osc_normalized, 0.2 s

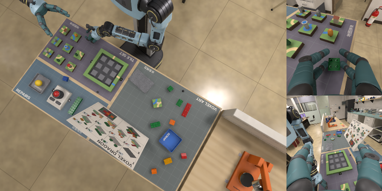R 419 -124 366, -6 95 -30, 99 2 -11, 112, tips 19 -66 131, 19 66 131, -19 66 131, -19 -66 131. L 305 -171 34, 39 -66 -65, -86 -51 0, 22, tips 19 19 132, 19 -19 131, -19 -22 132, -19 22 132. Base. Camera 480 516 1115, -11 -11 -99, -68 74 -1

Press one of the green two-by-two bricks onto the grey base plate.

[0.000, 0.000, 0.000, 0.000, 0.000, 0.000, -1.00, 0.000, 0.000, 0.000, 0.000, 0.000, 0.000, 0.000, 0.000, 0.000, 0.000, 0.000, 0.000, 0.004, 0.013, 0.120, -0.008, -0.008, -0.042, 0.61, 0.000, 0.000, 0.000, 0.000, 0.000, 0.000, 0.000, 0.007, -0.006, 0.000, -0.007, -0.005, 0.000, 0.000, 0.000]
